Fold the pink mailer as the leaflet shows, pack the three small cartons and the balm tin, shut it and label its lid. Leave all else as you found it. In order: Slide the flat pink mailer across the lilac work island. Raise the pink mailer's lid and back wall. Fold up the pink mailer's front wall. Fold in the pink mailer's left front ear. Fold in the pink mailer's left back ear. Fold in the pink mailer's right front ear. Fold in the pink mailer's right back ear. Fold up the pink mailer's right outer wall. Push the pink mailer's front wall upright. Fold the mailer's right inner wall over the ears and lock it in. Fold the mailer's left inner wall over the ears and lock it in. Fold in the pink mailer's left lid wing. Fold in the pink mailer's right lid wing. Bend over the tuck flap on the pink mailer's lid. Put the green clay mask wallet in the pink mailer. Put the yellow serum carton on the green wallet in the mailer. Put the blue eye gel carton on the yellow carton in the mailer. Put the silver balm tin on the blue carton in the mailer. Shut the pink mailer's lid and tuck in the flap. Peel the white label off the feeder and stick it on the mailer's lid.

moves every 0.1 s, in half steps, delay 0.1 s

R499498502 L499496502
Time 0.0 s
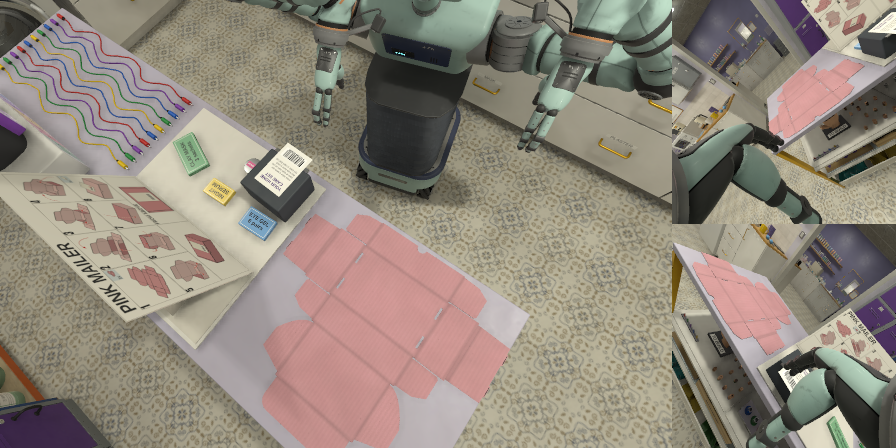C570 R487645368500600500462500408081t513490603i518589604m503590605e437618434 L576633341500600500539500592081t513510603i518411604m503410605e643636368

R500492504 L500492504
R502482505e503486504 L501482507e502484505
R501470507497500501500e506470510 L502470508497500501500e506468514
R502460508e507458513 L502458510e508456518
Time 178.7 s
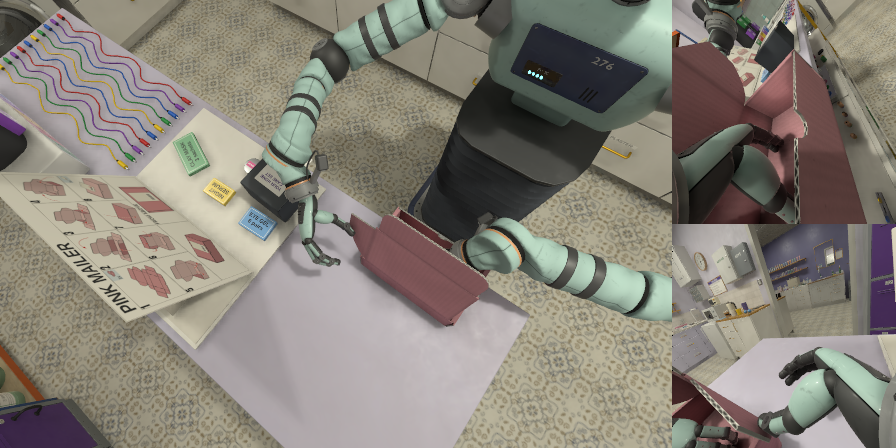C570 R492655295577549460450508414049t513509604i517570606m503570605e486649403 L532682286497599486600502493081t512508602i518411604m503411605e626638264

R535508519496506503500
R536506510496508503500 Lm500500501
R534504504496510503500t501496500
R524502502496508503500
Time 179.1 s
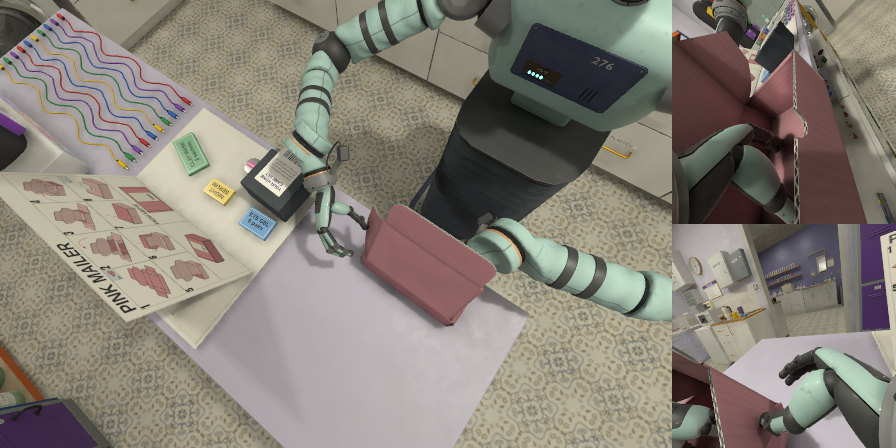C570 R498657298573550454444505417046t512512604i517570606m503570605e486651410 L532682286497599486600502492081t512509602i518411604m503412606e626638264

Rt501494501 Lt503498501
R505500498t502493501 Lm500499501
hold
Rt502494500 Lm500498500
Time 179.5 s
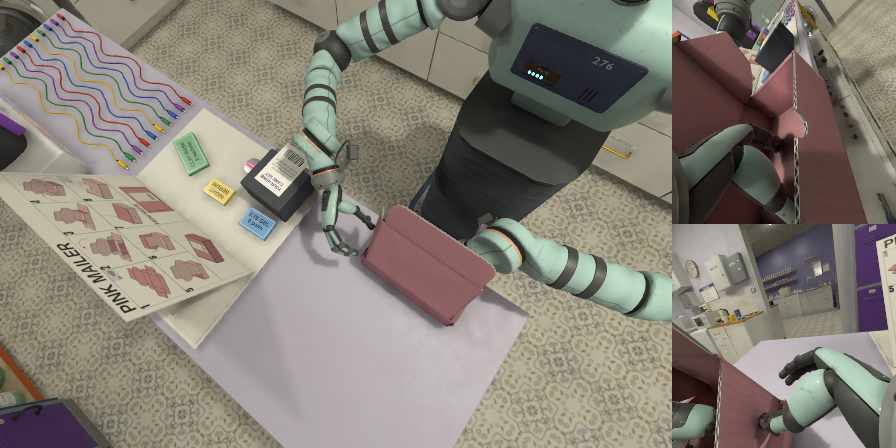C570 R500657298572550452443504418049t512509605i517570606m503570605e487652410 L532682286496599486600502492081t513509602i518411604m504412606e626638264

hold
hold
Lm500498500
hold
Lt503498500m500497500
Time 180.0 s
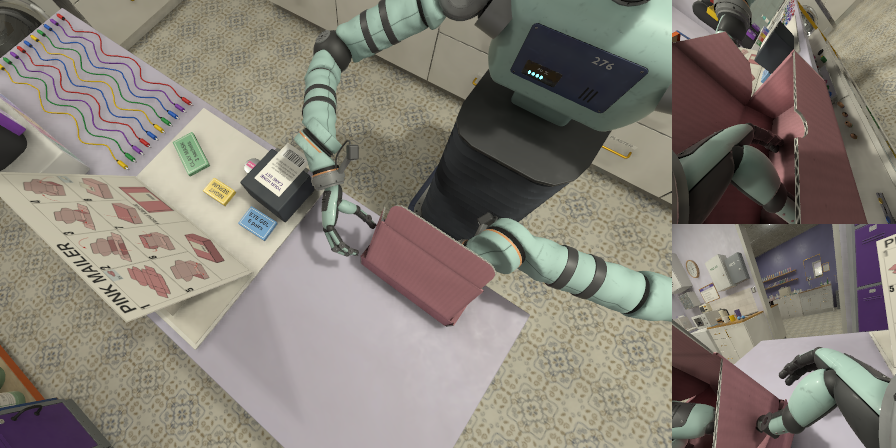C570 R500657298572550452443504418051t513507605i517570606m503570605e487652410 L532682286497599486600502492081t513508603i518411604m504411606e626638264

Rt501498499
hold
R512502499499504502500 Lm500497499
R522504498496510503500t501499500
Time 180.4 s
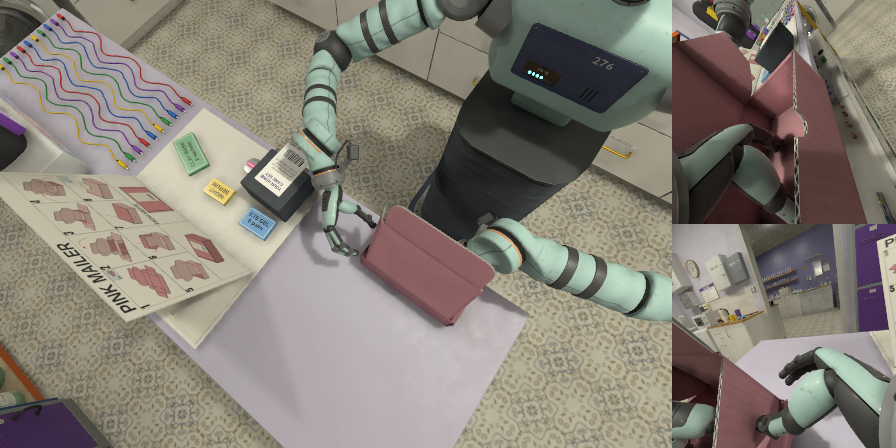C570 R500657298572550452443504418051t513506604i517570606m503570605e487652411 L532682286497599486600502492081t513508602i518411604m504411606e626638264

R525498491495510504500
R524490481495508504500t501500500 Lt504498500
R520488472
R515486467t500503501i500498500m500498500
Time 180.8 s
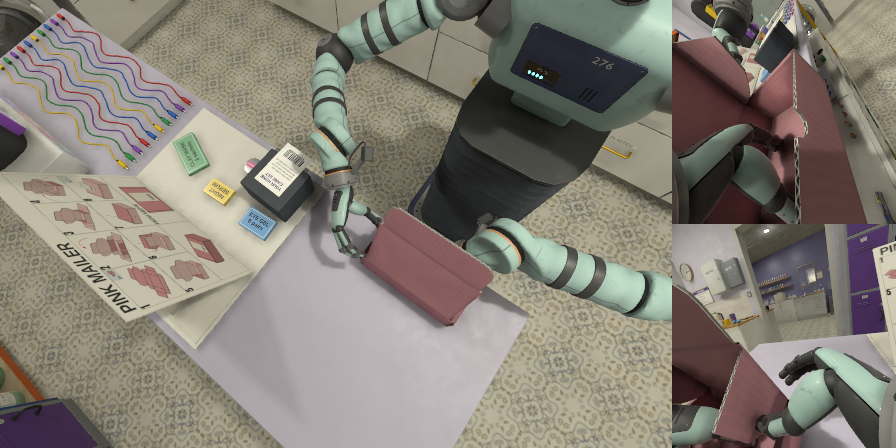C570 R504657295567550446438500422052t513506604i517570606m503570605e488654408 L532682286498599486600501492081t513508602i518411604m504409605e626638264

R511488472t500506501i500496500m500495500 Lt504498501m500499501
R506488476i500496500m500495500
R504488480t500500499i500495500m500495500
R504492484t500498500i500495500m500495500 Lm500499500
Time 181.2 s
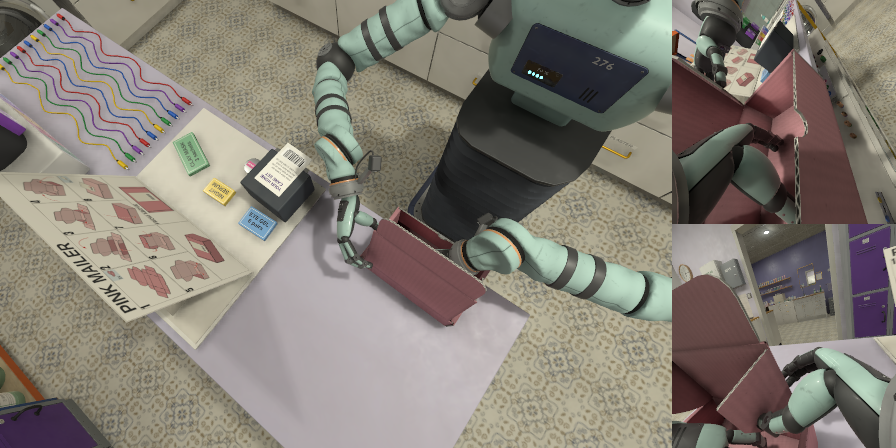C570 R506655289568550446438500422044t512510605i517567606m503566605e488654402 L532682286497599486600502492081t513508602i518411604m504410605e626638264

R502494488i500494500m500495500
R499492488i500494500m500495500
R500494491i500494500m500495500
R501496494i500494500m500495500 Lm500500501
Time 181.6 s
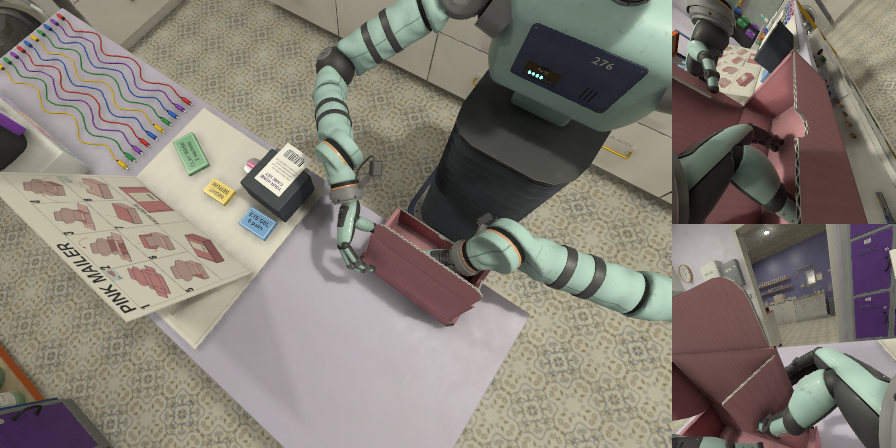C570 R506653287567550446438500422041t511506604i517560606m504560605e488653400 L532682286497599486600501492081t513508602i518411604m504410605e626638264

R501496494t502501500i500494500m500495500
Ri500494500m500495500
R502496496i500494500m500495500
R501496498t502501500i500493500m500494500
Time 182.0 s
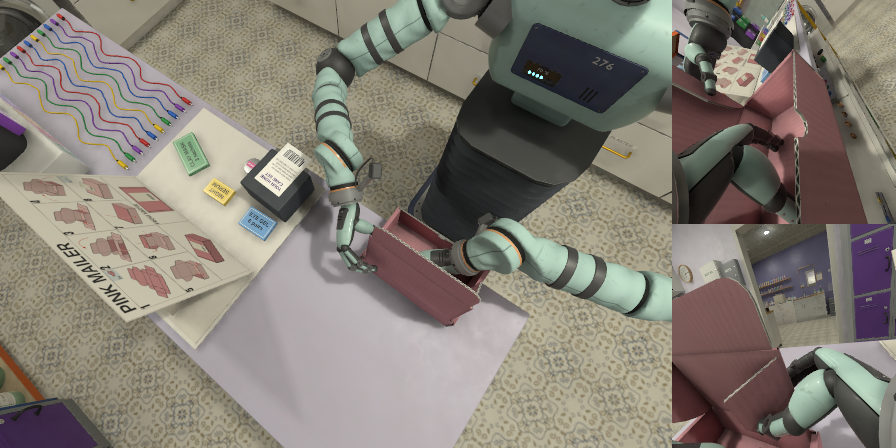C570 R506653286567550446438500422035t511506604i517552606m504554606e488653399 L532682286497599486600502492081t513508603i518411604m504410606e626638264

Ri500493500m500494500 Lm500500499
Ri500493499m500494499
Ri500494499m500494499
Rm500495500 Lt504498500m500501500
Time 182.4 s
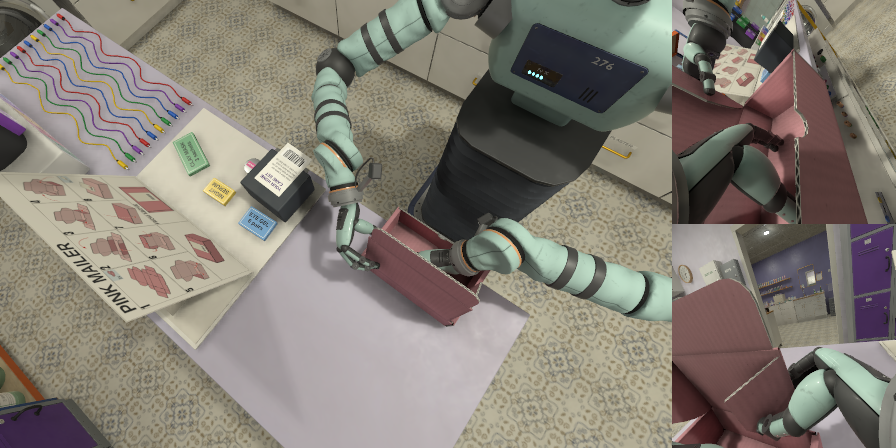C570 R506653286567550446437500422027t511505604i517544605m504546605e488653399 L532682286498599486600501492081t513508602i518411604m504410605e626638264

Rt502505500i500499499m500501500 Lm500501501
Rt502510500i500497498m500500499
Rt502510500
Rt502511500i500494499m500497500
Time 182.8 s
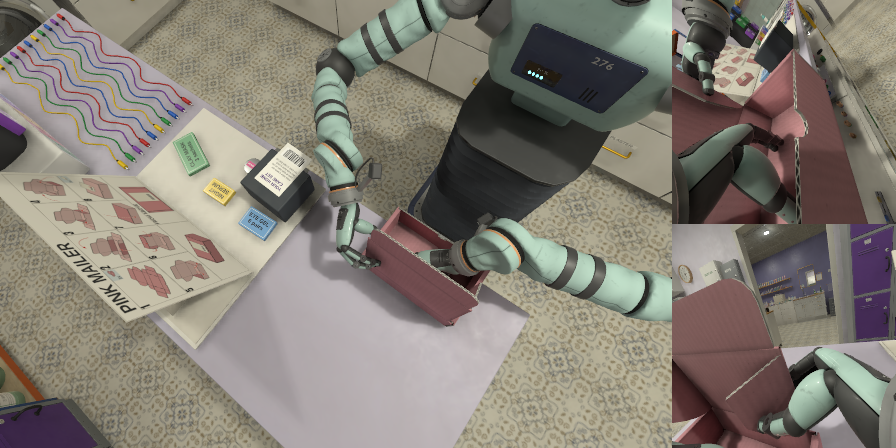C570 R506653286567550446437500422021t512509604i517541604m504544604e488653399 L532682286498599486600501492081t513508602i518411604m504410605e626638264

Ri500494499m500497500
Rt501508499i499492497m500496499
Rt500508499i499492497m500495499 Li500501500m500502501
Rt500508499m500495500
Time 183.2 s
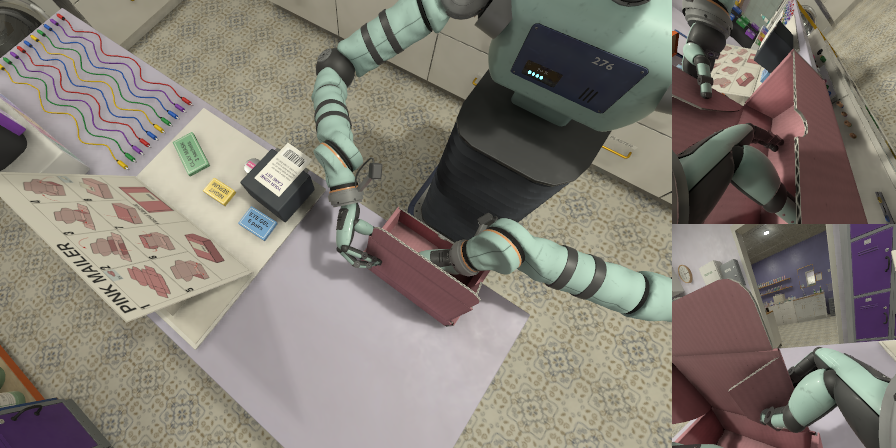C570 R506653286567550446437500422012t512515604i517537604m504541604e488653399 L532682286497599486600501492081t513508602i518411604m504410605e626638264

Ri499496498m500497500 Lt504498500
Rt500509498i499496498m500496499
Rt500509499 Li500499500
Rt500510499i499495498m501496499 Lm499503501
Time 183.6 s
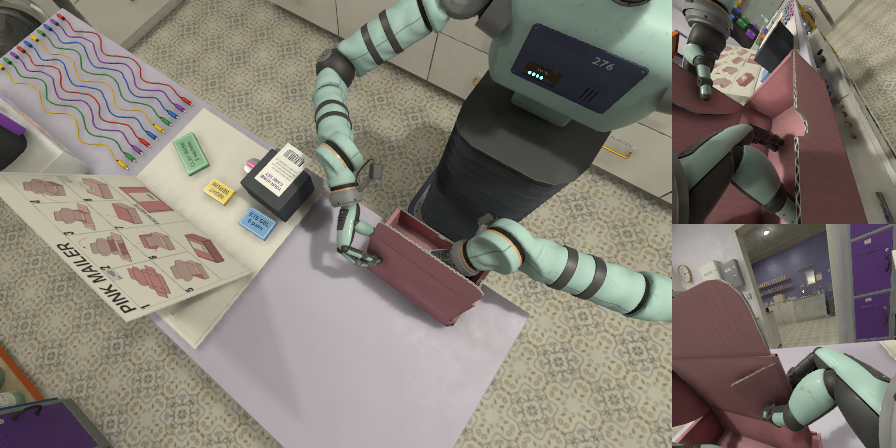C570 R506653286567550446437500422005t512519604i517535603m503537604e488653399 L532682286497599486600502492081t513508602i518411604m504409605e626638264

Rt500509498m501496498
Rt500510498
R500498500t500512497i500493497m500495497
R497498496t500515496i500492495m501494496
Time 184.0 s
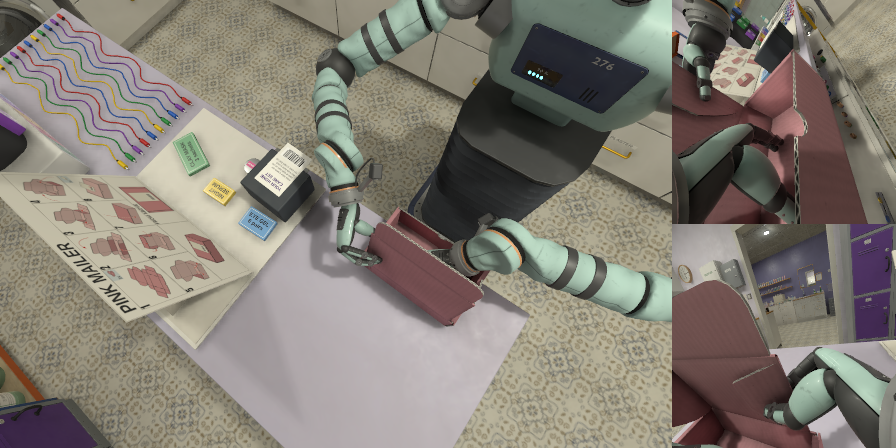C570 R506653286567550446437500422003t512520604i516535603m503537604e488653399 L532682286497599486600502492081t513508602i518410604m503409605e626638264

R495498493t501516496i500492496
R493498492t501517496i499494497 Lm500504501
R493498492
hold
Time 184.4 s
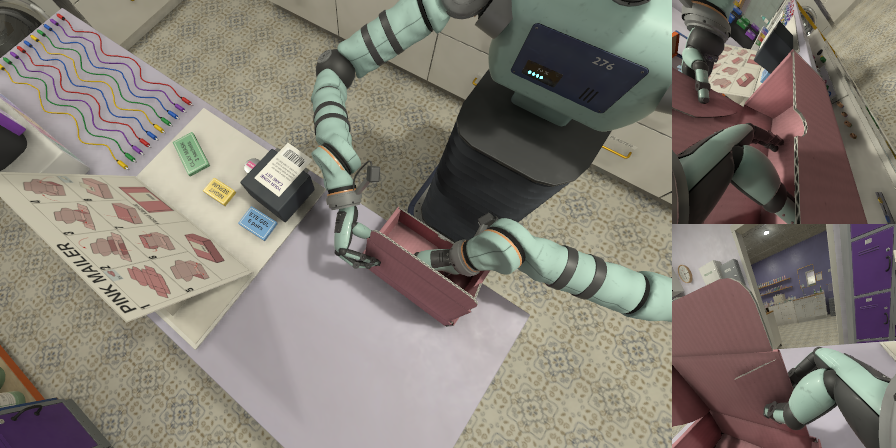C570 R505653284567550446438500422003t512520604i517535603m503536604e488653397 L532682286497599486600502492081t513508602i518410604m503410605e626638264

Rt499516496i499492496
Rt499517495i499491495m502494496
Rt500520494i499490495m502493496 Lt504498501
Rt499516496i499493497m501494497
Rt499518495i498492496m502494496 Lm500505501
Rt499521493i498490494m501493495
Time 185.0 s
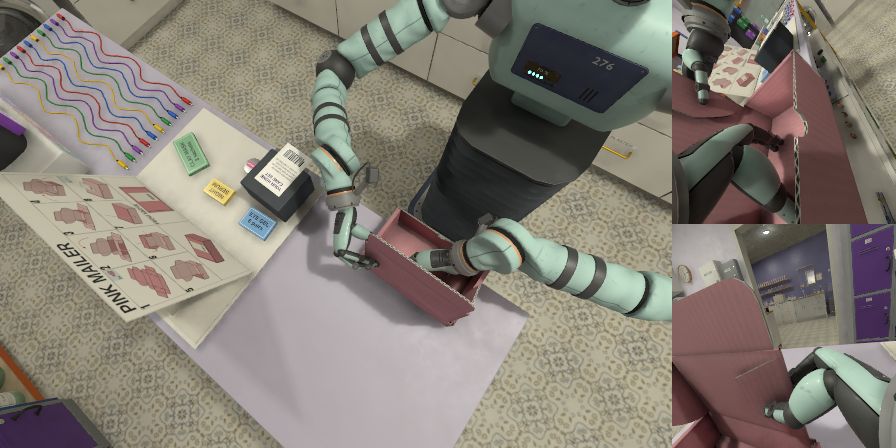C570 R504653284567550446437500422002t512520604i517535603m504536604e488653397 L532682286497599486600502492081t513509602i518410604m503410605e626638264

Rt500523492i498489493m501492494
Ri498490494m501492495
Lt504498500
hold
hold
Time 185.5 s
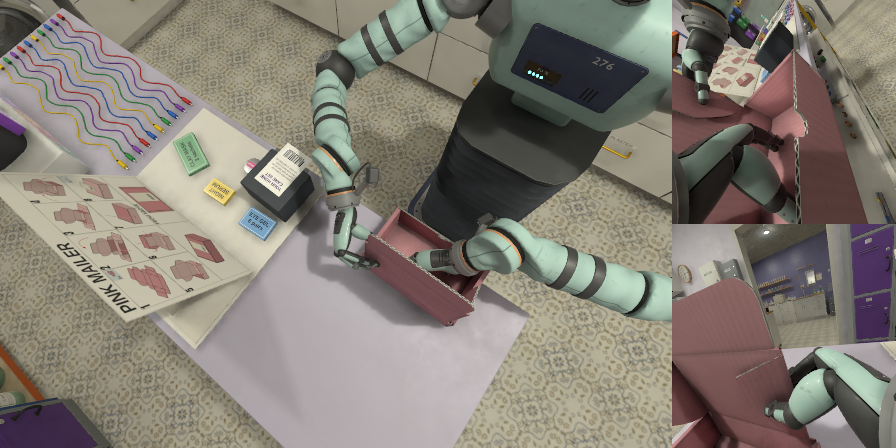C570 R505653284567550446437500422002t512521604i517535603m504536604e488653397 L532682286497599486600502492081t513509602i518410604m503410605e626638264

hold
Rt499516496i499492496m501494496
Rt500505499i500498499m500498499
Rt500499500i500501500m500501500
Rt500499500m501501500
Rt500499500i500502500m500502500
Rt500499500i500503500m500503500
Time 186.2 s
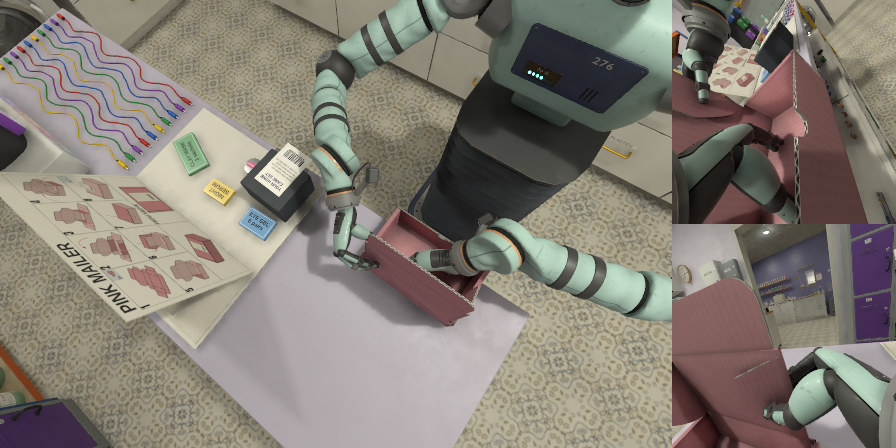C570 R504653284567550446437500422007t513518604i517537603m504537604e488653397 L532682286497599486600502492081t513509602i518410604m503410605e626638264

Rt500496499i501510501m500509500
Rt500492500i501518502m500517501
Rt500489499i501521502m500520501
Rt500491500i500516502
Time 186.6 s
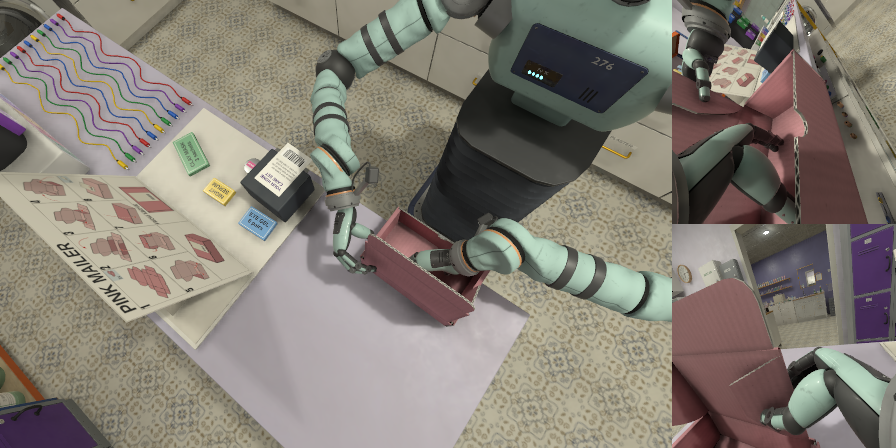C570 R504653284567550446437500422031t512509604i518553605m504553605e488653397 L532682286497599486600502492081t513509602i518410604m503410605e626638264

Ri499509500m500510500
Rt501499500
Rt501501500
Rt501503500i500501500
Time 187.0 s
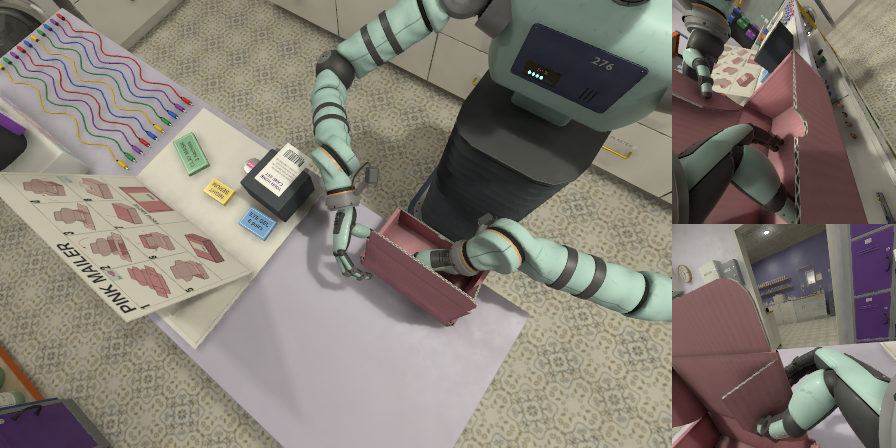C570 R504653284567550446437500422045t512504604i517562605m504563605e488653397 L532682286497599486600502492081t513509602i518410604m503410605e626638264

Lm500505500
Rt502504500
Rt502505500
Rt502505501 Lm500504501
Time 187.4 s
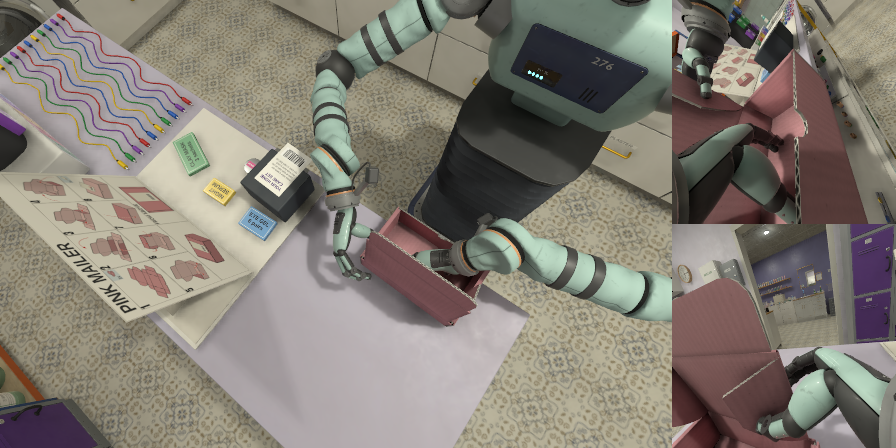C570 R504653284567550446437500422044t512506604i517562605m504563605e488653397 L532682286497599486600501492081t513509602i518410604m503411605e626638264

Rt501505501 Li500501500
Rt501505501
hold
Rt501504500
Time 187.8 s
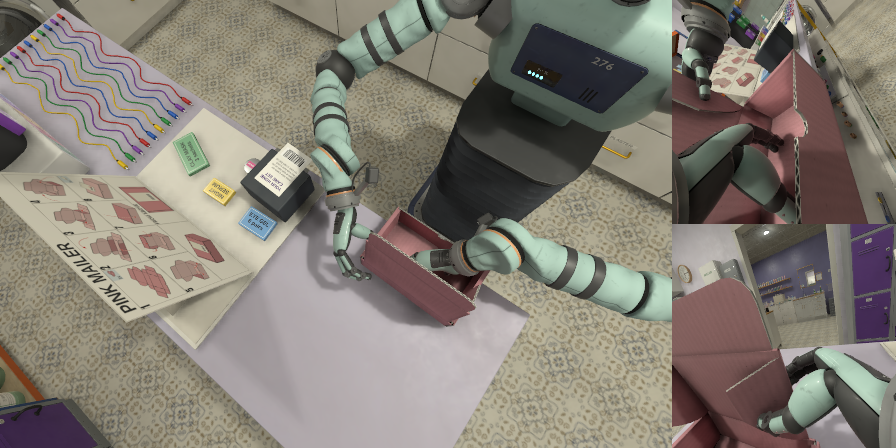C570 R504653284567550446437500422041t513509605i517562605m504563605e488653397 L532682286497599486600502492081t513509602i518411604m503411605e626638264

Lm500503502
hold
hold
hold
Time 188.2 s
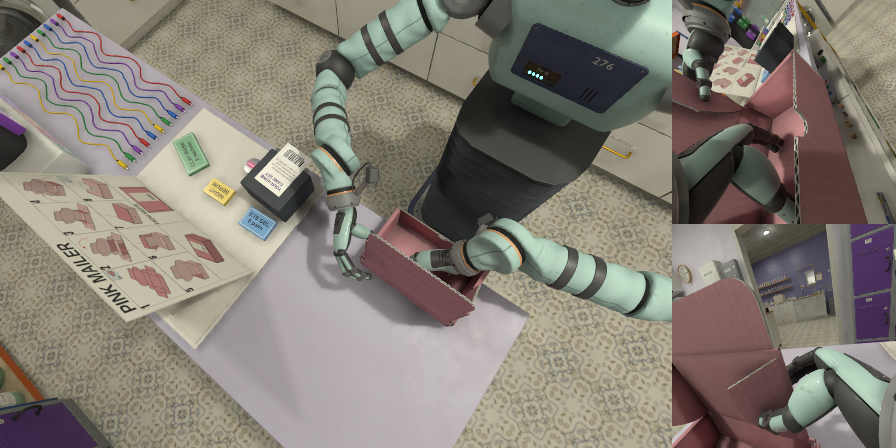C570 R504653284567550446437500422040t513510605i517562605m504563605e488653397 L532682286497599486600502492081t513508602i518411604m503411606e626638264

hold
hold
Rt500501499
Lm501502500
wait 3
Rt500502500 Lm500502501
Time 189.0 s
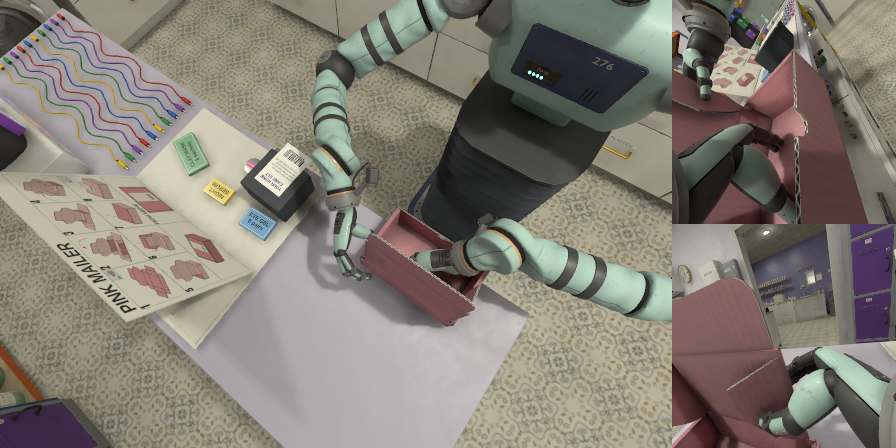C570 R505653284567550446437500422041t513509604i517562605m504563605e488653397 L532682285497599486600502492081t513508602i518411604m504411605e626638264

hold
hold
Lm500501501
Rt501502501
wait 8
Lm501500500
hold
Rt500502499
hold
R499498502 Lm500500501
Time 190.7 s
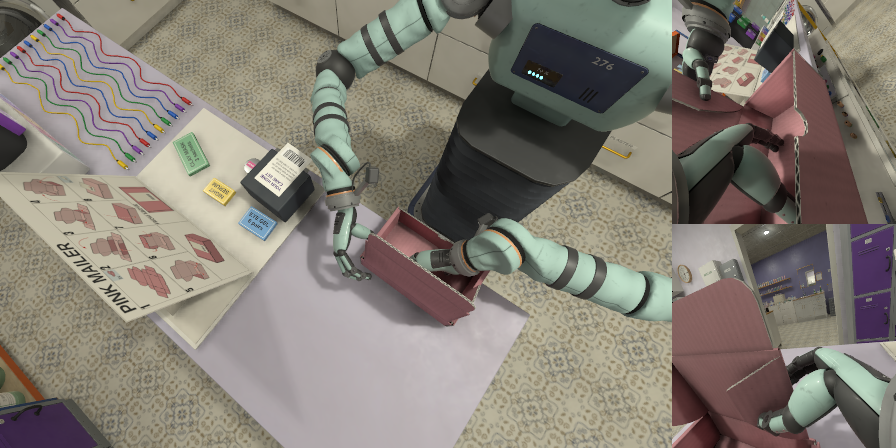C570 R504653284567550446437500422041t513509604i517562605m504563605e488653397 L532682285497599486600502492081t513508602i518411604m504411605e626638264

R499496511
R497494523
R490496536t500501500
R482498542e497500539
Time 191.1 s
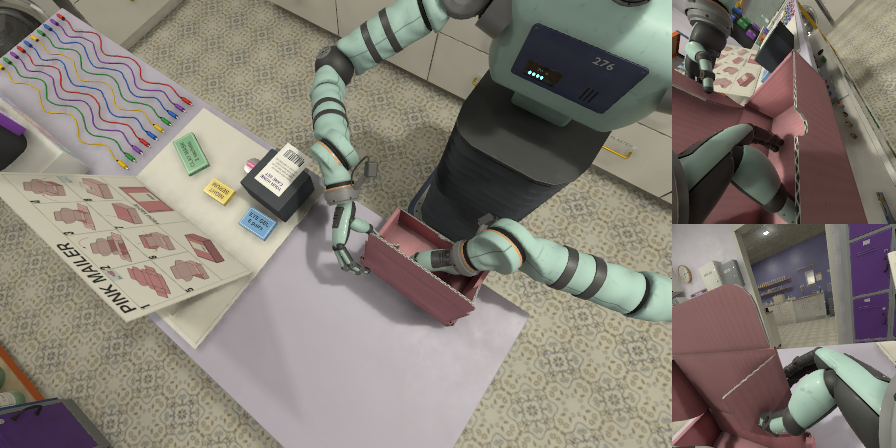C570 R503652289567550446437500422040t513510604i517562605m504563605e487652402 L532682285497599486600502492081t513508602i518411604m504411606e626638264

R467498541 Lm500499500
R453488536503500504500t500505500i500498500m500497500
R462444525508502523500t500506500i500496500m500496500
R478400511515504540500
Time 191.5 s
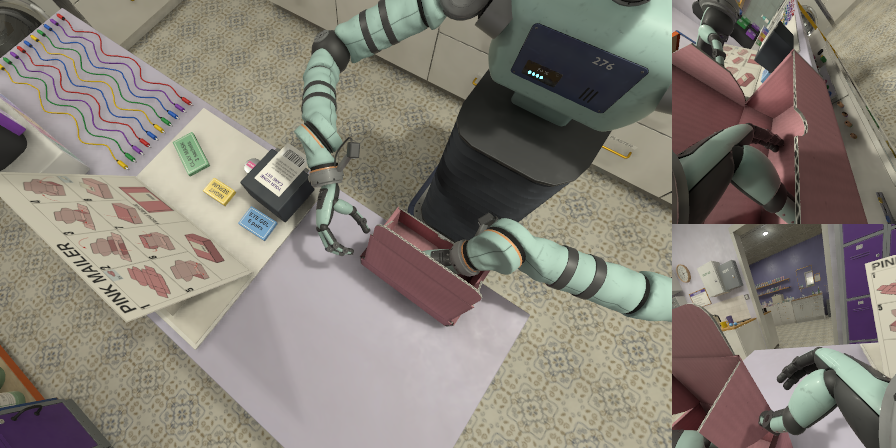C570 R495648296563557447437497422035t513513604i517561605m504561605e484646409 L532682286497599486600502492081t513508602i518411604m503411605e626638264

R500378496520506547500t500505500 Lm500499500
R521376482522506548500t500504500
R545382463522506552500t500504500
R563400450521506554500t500505500i500497500m500498500
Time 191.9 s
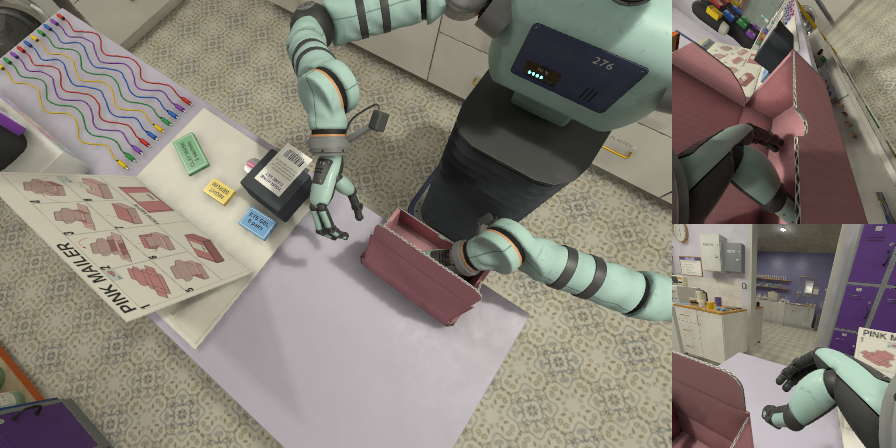C570 R497623293534583456437485424028t513518604i517558605m504559605e478621395 L532682286497599486600502492081t513508602i518411604m503411605e626638264

R573432439519506549500t500501500i500500501m500499500
R570462442513506539500t500505499i500497499m500498499
R540482467507502522500t500499500i500501500m500501500 Lm500499500
R511492492
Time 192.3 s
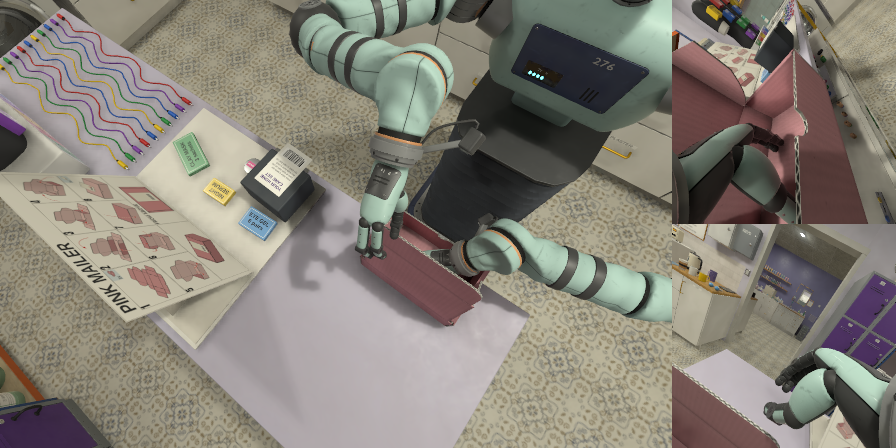C570 R509613282507593465440475424022t513522604i517556605m504557605e484607375 L533682285497599486600502492081t514508602i518411604m504410605e626638264

R501498503500500500500t500498501
hold
hold
hold
hold
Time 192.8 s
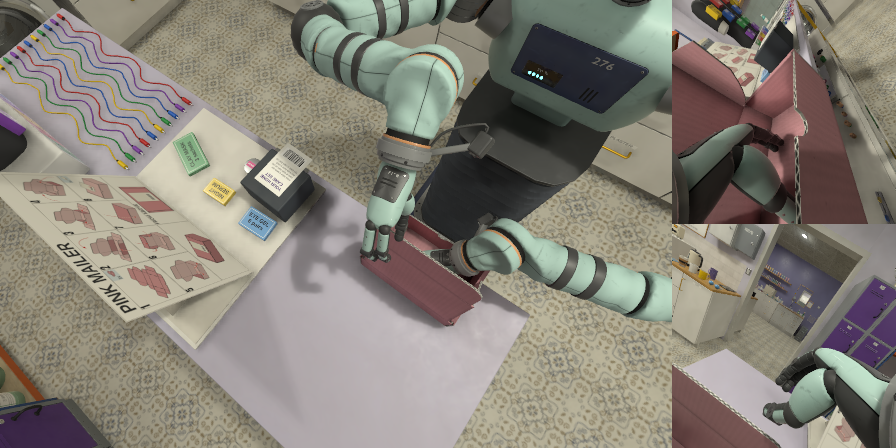C570 R509613282507593465440475424026t513520605i517558605m504559605e484607374 L532682285497599486600501492081t513508602i518411604m504410605e626638264

hold
hold
Lm500499501
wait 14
Lm499499499
hold
hold
hold
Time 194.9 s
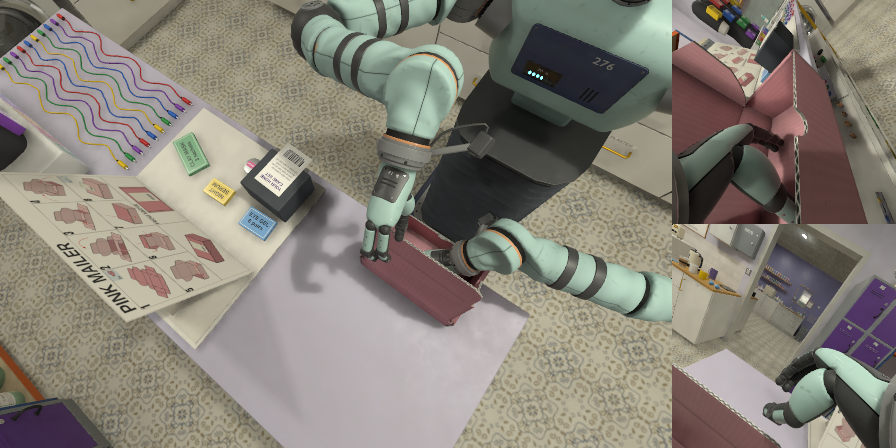C570 R509613282507593465440475424026t513520605i517558605m504559605e484607374 L532682286498599486600501492081t513508602i518411604m503410605e626638264

hold
Lm500500501
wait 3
R503500504t500501500m500499500
R516512520
R527528535t500504500i500498500m500498500 Lm501500500
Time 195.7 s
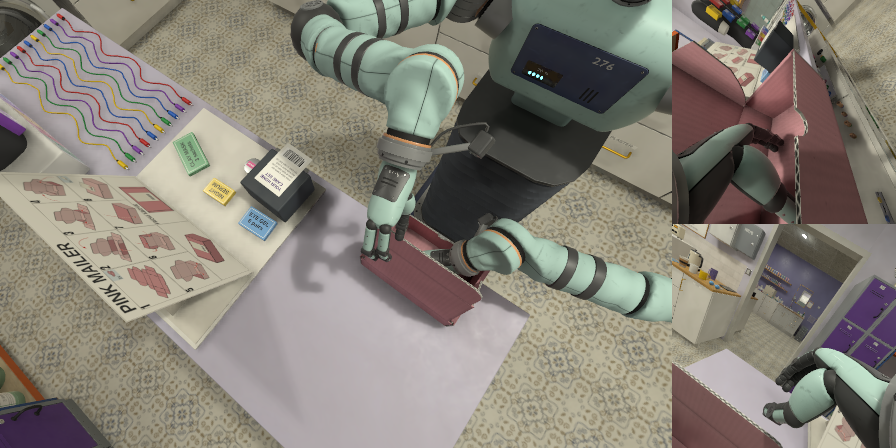C570 R511614284507593464440475424025t513521605i517558605m504558605e484607376 L532682285497599486600502492081t513508602i518411604m503410605e626638264

R518540526t500503499i500499500m499500500
R506542506t500507498i500496499m500499499
R499530497t500503500i500496500m500496500 Lm501500501
R498514499t500501500i500499500m500499500e501520498
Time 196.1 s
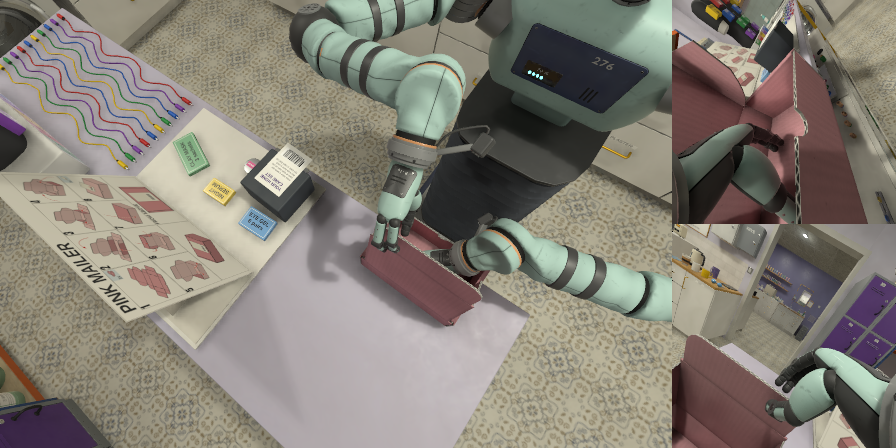C570 R513623287506593464440475424017t513526604i517555605m503556605e483612378 L532682285498599486600501492081t513508602i518411604m503410605e626638264

R500504500t500504499i500497499m500499500
R500500500t500502500i500497500m500497500
R500500500500502500500t500502501
Ri500498501m500496501
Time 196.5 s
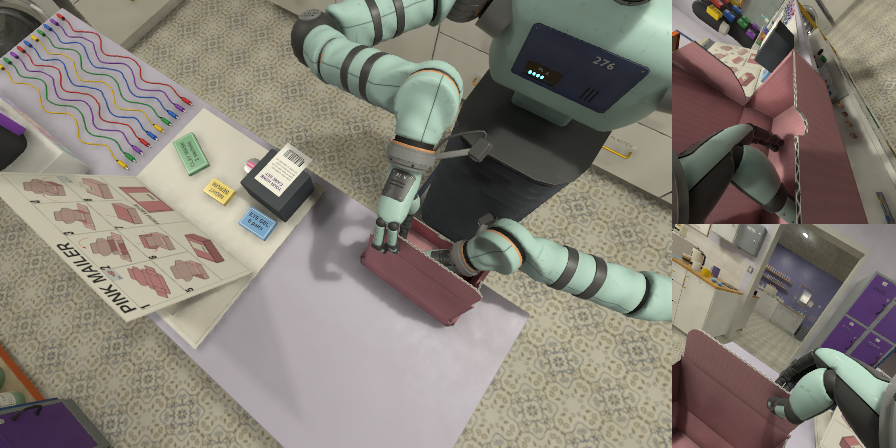C570 R513624287506593464439475424012t513528604i517552605m503553605e483613378 L532682285497599486600502492081t514508602i518411604m504410605e626638264

Rt500502500i500496500m500496500 Lm500501500
Rt500504500i500495500m500495500
Rt500504500i500495500m500495500
Rt500504500i500495500m500495500
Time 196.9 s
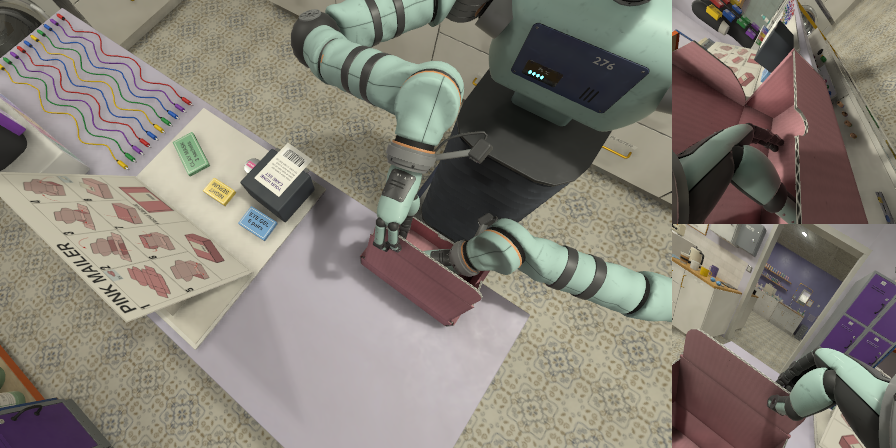C570 R513624287506593464439475425004t513531604i517547605m503548605e483613377 L532682285497599486600502492081t514508602i518411604m503410605e626638264

Rt500504500i500495500m500495500
Rt500501500i500497500m500499500
R501498503494500503500t500506498i500496498m500499499
R501500503488500510500t501512495i500494496m500498498
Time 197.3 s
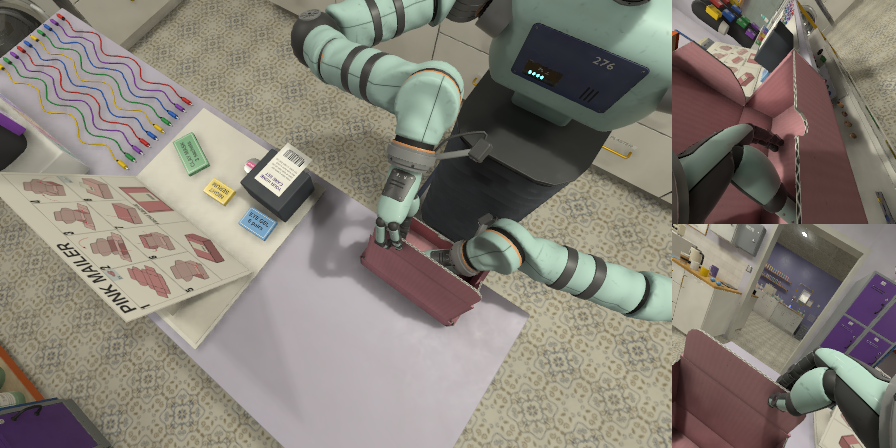C570 R513624287505593462439473425000t513532605i518544606m503545605e483614378 L532682285497599486600501492081t514508602i518411604m503410605e626638264

R503502504483500516500t501514494i499492496m500497498
R507504508475500521500t501512495
R515514519468500526500i499490496m501496498
R520524526461500531500 Lm501501501
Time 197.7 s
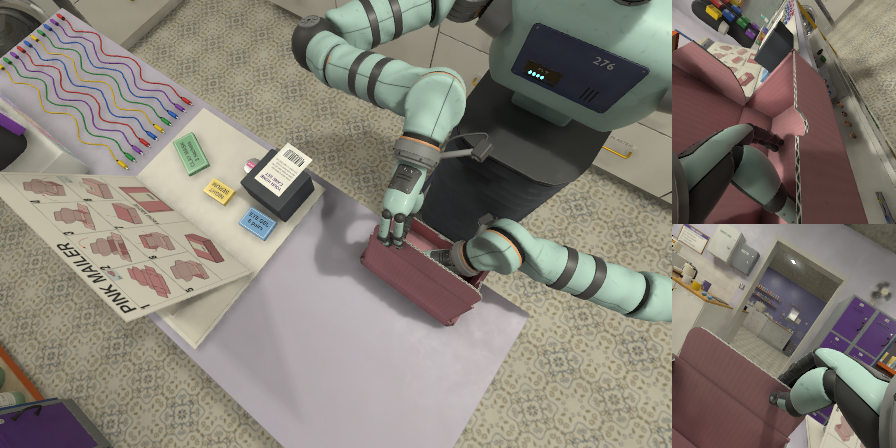C570 R514625288491584446445450432000t514535603i517546605m503545605e482620381 L532682285497599486600501492081t514508602i518411604m503410605e626638264

R521538525456500536500
R516550517453500536500e507580529
R499552497456500536500e507564524 Lm501502501
R482552474462500532500e509548514
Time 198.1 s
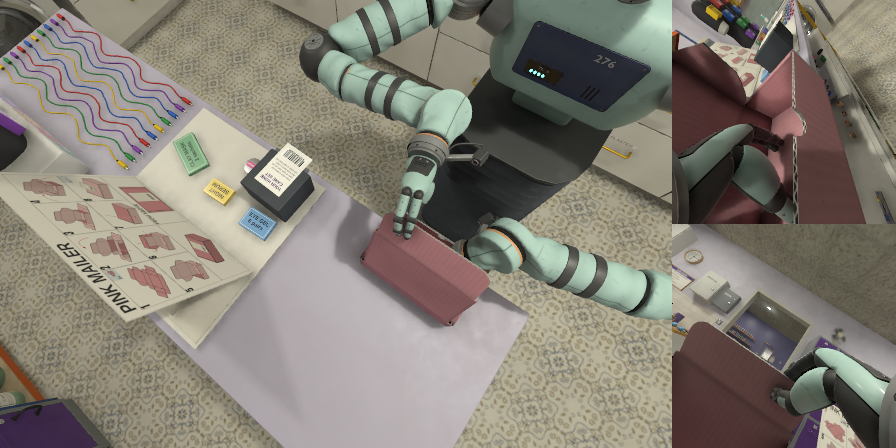C570 R517630292472555421464418456000t516539602i518549606m504548606e483635387 L533682286497599485600502492081t512507602i518411604m503409605e626638264

R470550459475500521500
R465546452487498511500 Lm501503500
R465544454494498506500
R469544461500500504500e507506488
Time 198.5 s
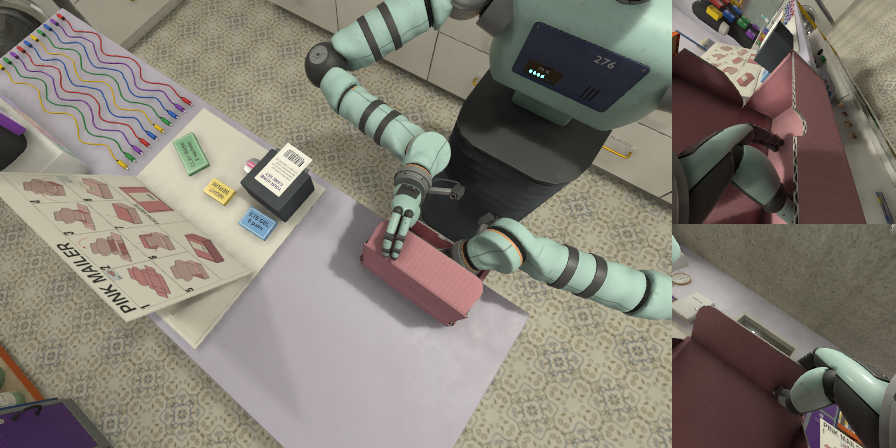C570 R510636283467538414475408470000t515542601i519552607m504552607e484639386 L533682286497599486600502492081t513508602i518411604m503410605e626638264

R478538473
hold
Rt500503499
hold
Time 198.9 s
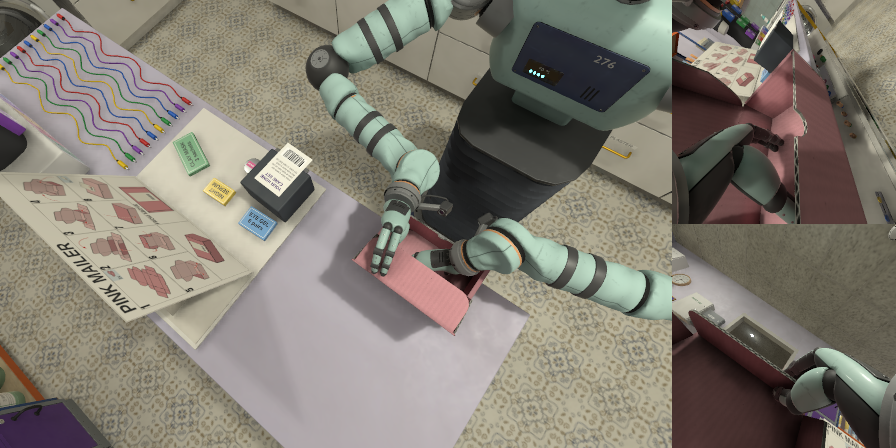C570 R507639280466537414476408470002t514541601i519554608m504556608e485639385 L532682286497599486600501492081t513508602i518411604m504410605e626638264

hold
R502512501505500496500t500504499i498486496m500488496 Lm500503501
R510498510513500489500t500501499i499495499m500496499
R520480522521500482500t500499500i500501500m500501500
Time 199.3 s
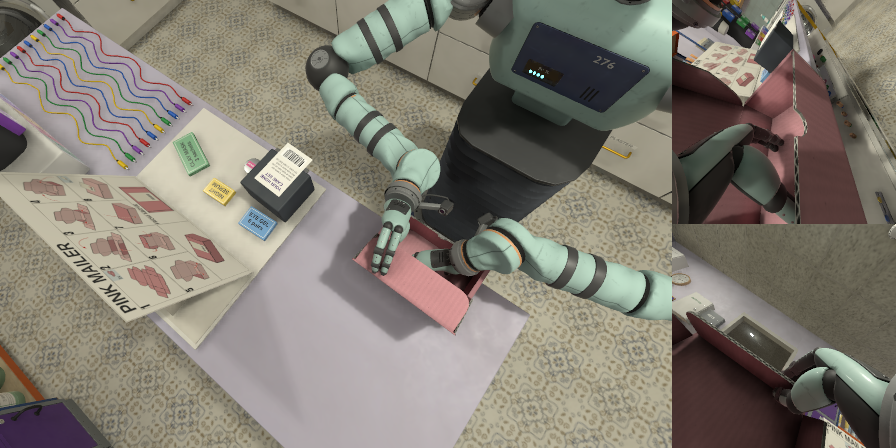C570 R508638281467541415473409467002t513540602i518554608m504556608e484639386 L532682286497599486600501492081t513508602i518411604m504410605e626638264

R523470528527500478500i501501500e489470503
R523470528527500478500i501500500e488466501
R517480518516500486500t500499500i500501500m500501500
R506492506506500497500t500493501i499503499m500502499
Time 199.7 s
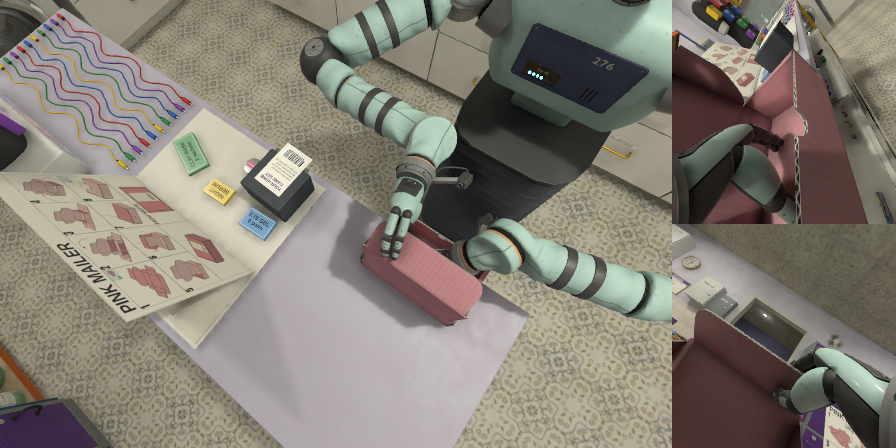C570 R513633287474558423462421453004t513540602i519555608m504557608e483633386 L532682286497599486600502492081t513508602i518411604m504410605e626638264

Rt500485502i499505498m500505498 Lm500503501
Rt499483502m499504497
Rt499487502m499501498
Rt500492501i500501499
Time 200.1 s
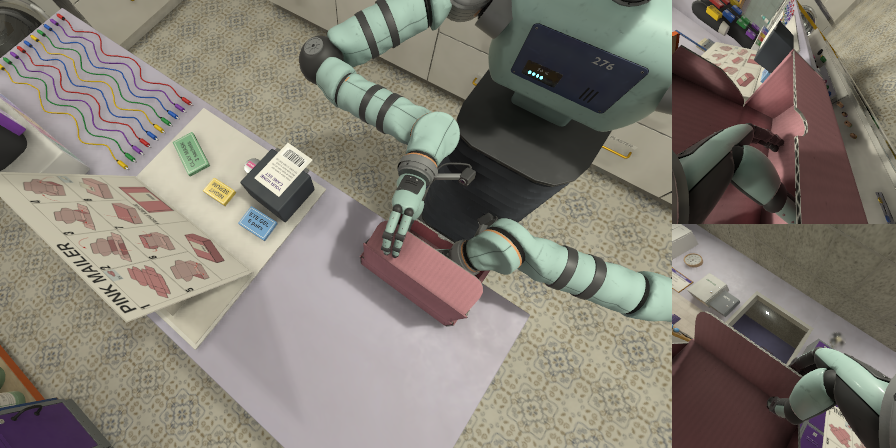C570 R513633287474559424462421452024t513524604i518560606m504561605e483633386 L532682286497599486600502492081t513508602i518411604m504410605e626638264

Ri500499500
R500496500501500498500t500498500m500499500
R500482500512500490500 Lm499502501
R501470503523500483500
